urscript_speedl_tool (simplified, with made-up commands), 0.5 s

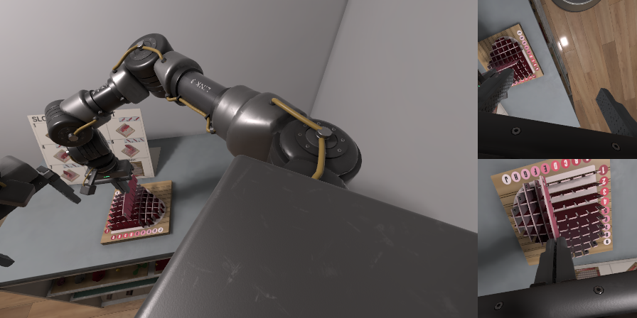R -379 567 359, 1 100 1, -99 1 -17, 1. L -344 337 140, 0 100 0, -41 0 -91, 110. Base. Head -66 49. Camera 731, 0 75 66, 100 0 0

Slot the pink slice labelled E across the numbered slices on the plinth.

right: speedl(in_tool([0.000, -0.001, 0.023, 0.00, -0.01, 0.00]), a=5)
right: rq_move(255)
left: speedl(in_tool([0.000, 0.000, 0.000, 0.00, 0.00, 0.00]), a=5)
left: rq_move(0)
set_base([0.000, 0.000, 0.000])
set_head([0.00, 0.00])
